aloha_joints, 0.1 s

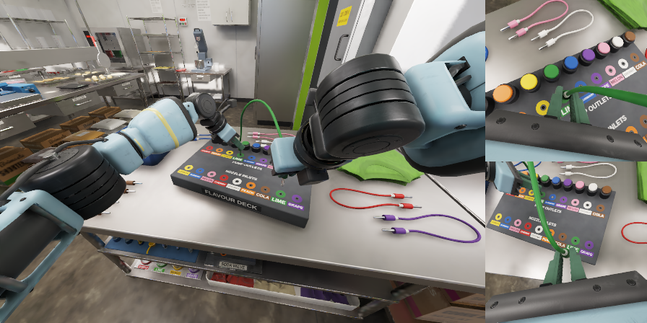R joints 147 35 -94 125 81 -83 83, 478 -95 1060, 56 7 -83, 14 -99 1, 14. L joints 118 7 -78 42 98 -64 -32, 737 11 967, 29 -54 -79, -88 -48 0, 14. Torso joints 371. Base. Head 0 37. Camera 214 0 1287, 80 0 -60, 0 -100 0
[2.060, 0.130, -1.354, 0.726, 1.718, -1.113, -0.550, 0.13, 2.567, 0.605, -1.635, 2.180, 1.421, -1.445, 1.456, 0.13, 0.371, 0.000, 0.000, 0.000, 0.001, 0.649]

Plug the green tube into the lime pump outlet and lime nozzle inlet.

[2.055, 0.133, -1.354, 0.731, 1.718, -1.115, -0.549, 0.00, 2.568, 0.606, -1.635, 2.182, 1.421, -1.446, 1.458, 0.00, 0.371, 0.000, 0.000, 0.000, -0.002, 0.649]
